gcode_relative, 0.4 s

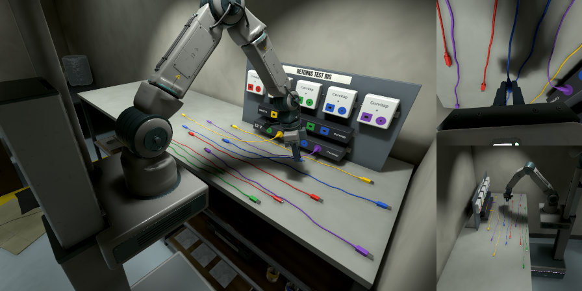R 547 -203 89, 14 -32 -94, 91 40 0, 12. Base. Camera -162 -503 551, 60 62 -51, 72 -69 2

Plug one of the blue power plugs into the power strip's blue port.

G91 G1 X33.9 Y20.0 Z23.0 A0.0 B0.1 C22.8 S0.0
